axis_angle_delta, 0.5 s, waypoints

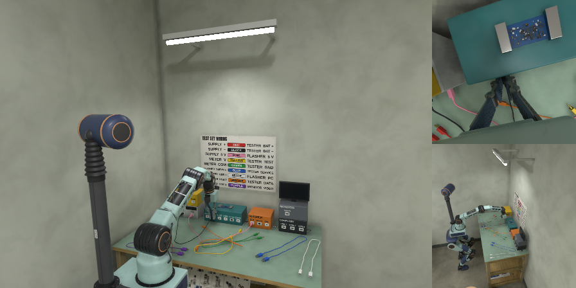R 752 62 789, 20 0 -98, 0 -100 0, 10. Base. Camera -755 -580 1510, 92 37 -15, 37 -93 -3

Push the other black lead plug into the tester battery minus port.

position: 0.0 -0.1 0.1; rotation: 0.24 -0.94 0.25 0.2; gripper: 2.0
base: 0.0 0.0 0.0
